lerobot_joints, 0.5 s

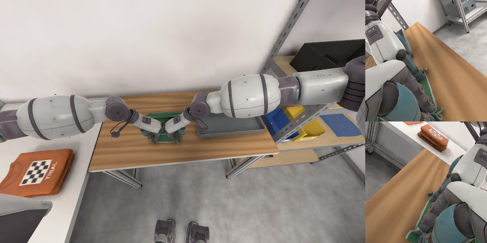R joints 108 29 -117 112 91 -30 -27, 504 87 821, 2 0 -100, -21 98 -1, 0, tips 21 46 154, 30 67 155, 6 63 155. L joints 75 70 -81 124 84 -42 -33, 486 196 822, 1 0 -100, -19 98 0, 2, tips 21 -42 155, 30 -64 155, 6 -64 155. Torso joints 481. Camera 185 9 1433, 57 7 -82, 13 -99 0
{"right_j1.pos": 108.4, "right_j2.pos": 29.0, "right_j3.pos": -116.6, "right_j4.pos": 111.7, "right_j5.pos": 91.4, "right_j6.pos": -30.4, "right_j7.pos": -27.1, "right_grip.pos": 0, "right_thumb_x.pos": 21.1, "right_thumb_y.pos": 45.6, "right_thumb_z.pos": 153.6, "right_index_x.pos": 29.6, "right_index_y.pos": 66.5, "right_index_z.pos": 154.9, "right_middle_x.pos": 5.9, "right_middle_y.pos": 63.4, "right_middle_z.pos": 155.1, "left_j1.pos": 75.2, "left_j2.pos": 69.6, "left_j3.pos": -81.0, "left_j4.pos": 123.6, "left_j5.pos": 83.7, "left_j6.pos": -42.3, "left_j7.pos": -33.2, "left_grip.pos": 1, "left_thumb_x.pos": 20.9, "left_thumb_y.pos": -41.5, "left_thumb_z.pos": 154.8, "left_index_x.pos": 29.9, "left_index_y.pos": -63.6, "left_index_z.pos": 155.2, "left_middle_x.pos": 6.1, "left_middle_y.pos": -63.6, "left_middle_z.pos": 155.2, "t1.pos": 481.2}

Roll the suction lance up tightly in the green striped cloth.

{"right_j1.pos": 108.0, "right_j2.pos": 29.1, "right_j3.pos": -116.5, "right_j4.pos": 111.4, "right_j5.pos": 91.6, "right_j6.pos": -30.2, "right_j7.pos": -27.7, "right_grip.pos": 0, "right_thumb_x.pos": 22.5, "right_thumb_y.pos": 62.6, "right_thumb_z.pos": 149.5, "right_index_x.pos": 29.3, "right_index_y.pos": 54.4, "right_index_z.pos": 152.2, "right_middle_x.pos": 6.3, "right_middle_y.pos": 56.4, "right_middle_z.pos": 153.0, "left_j1.pos": 74.9, "left_j2.pos": 69.4, "left_j3.pos": -81.1, "left_j4.pos": 123.3, "left_j5.pos": 83.8, "left_j6.pos": -41.8, "left_j7.pos": -33.6, "left_grip.pos": 0, "left_thumb_x.pos": 22.6, "left_thumb_y.pos": -65.0, "left_thumb_z.pos": 148.1, "left_index_x.pos": 29.0, "left_index_y.pos": -51.0, "left_index_z.pos": 150.6, "left_middle_x.pos": 6.1, "left_middle_y.pos": -55.6, "left_middle_z.pos": 152.2, "t1.pos": 480.8}
